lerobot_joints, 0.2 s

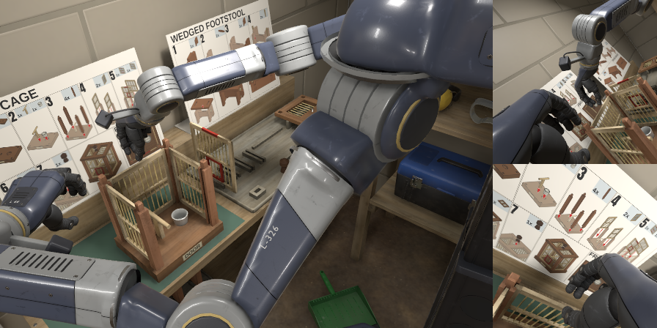R joints -21 71 -70 45 19 -79 84, 616 134 243, 13 2 -99, 95 -29 11, 18, tips 15 30 124, 23 63 126, 7 63 125, -10 41 65, -22 39 59. L joints 67 56 -53 58 114 -90 -82, 518 356 307, 25 -51 -82, -36 73 -57, 34, tips 15 -22 124, 21 -71 126, 4 -71 126, -13 -72 122, -28 -74 109. Torso joints 755. Base. Camera -2 604 751, 44 -66 -61, -85 -52 -5
{"right_j1.pos": -20.9, "right_j2.pos": 70.5, "right_j3.pos": -69.5, "right_j4.pos": 44.5, "right_j5.pos": 19.2, "right_j6.pos": -79.5, "right_j7.pos": 84.5, "right_grip.pos": 18, "right_thumb_x.pos": 15.0, "right_thumb_y.pos": 30.4, "right_thumb_z.pos": 124.0, "right_index_x.pos": 23.3, "right_index_y.pos": 63.2, "right_index_z.pos": 125.7, "right_middle_x.pos": 6.7, "right_middle_y.pos": 62.9, "right_middle_z.pos": 125.4, "right_ring_x.pos": -9.9, "right_ring_y.pos": 41.0, "right_ring_z.pos": 64.6, "right_little_x.pos": -21.7, "right_little_y.pos": 39.2, "right_little_z.pos": 59.2, "left_j1.pos": 67.3, "left_j2.pos": 56.4, "left_j3.pos": -52.8, "left_j4.pos": 58.1, "left_j5.pos": 113.8, "left_j6.pos": -90.3, "left_j7.pos": -82.1, "left_grip.pos": 36, "left_thumb_x.pos": 14.6, "left_thumb_y.pos": -21.9, "left_thumb_z.pos": 124.2, "left_index_x.pos": 21.2, "left_index_y.pos": -71.3, "left_index_z.pos": 125.5, "left_middle_x.pos": 4.3, "left_middle_y.pos": -71.4, "left_middle_z.pos": 125.6, "left_ring_x.pos": -13.0, "left_ring_y.pos": -71.8, "left_ring_z.pos": 121.7, "left_little_x.pos": -27.8, "left_little_y.pos": -73.9, "left_little_z.pos": 109.0, "t1.pos": 754.9, "forward.pos": 0.0, "left.pos": 0.0, "turn_left.pos": 0.0}

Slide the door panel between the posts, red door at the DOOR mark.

{"right_j1.pos": -20.7, "right_j2.pos": 71.2, "right_j3.pos": -69.0, "right_j4.pos": 45.6, "right_j5.pos": 19.4, "right_j6.pos": -80.9, "right_j7.pos": 83.9, "right_grip.pos": 19, "right_thumb_x.pos": 15.0, "right_thumb_y.pos": 30.5, "right_thumb_z.pos": 124.0, "right_index_x.pos": 23.3, "right_index_y.pos": 63.1, "right_index_z.pos": 125.7, "right_middle_x.pos": 6.7, "right_middle_y.pos": 63.1, "right_middle_z.pos": 124.7, "right_ring_x.pos": -9.9, "right_ring_y.pos": 40.0, "right_ring_z.pos": 65.6, "right_little_x.pos": -21.3, "right_little_y.pos": 38.7, "right_little_z.pos": 58.4, "left_j1.pos": 67.2, "left_j2.pos": 56.4, "left_j3.pos": -52.8, "left_j4.pos": 58.0, "left_j5.pos": 113.8, "left_j6.pos": -90.3, "left_j7.pos": -82.2, "left_grip.pos": 36, "left_thumb_x.pos": 14.8, "left_thumb_y.pos": -21.5, "left_thumb_z.pos": 124.2, "left_index_x.pos": 21.2, "left_index_y.pos": -71.2, "left_index_z.pos": 125.5, "left_middle_x.pos": 4.4, "left_middle_y.pos": -71.5, "left_middle_z.pos": 125.6, "left_ring_x.pos": -13.0, "left_ring_y.pos": -71.8, "left_ring_z.pos": 121.7, "left_little_x.pos": -27.7, "left_little_y.pos": -73.9, "left_little_z.pos": 109.0, "t1.pos": 754.9, "forward.pos": 0.0, "left.pos": 0.0, "turn_left.pos": 0.0}
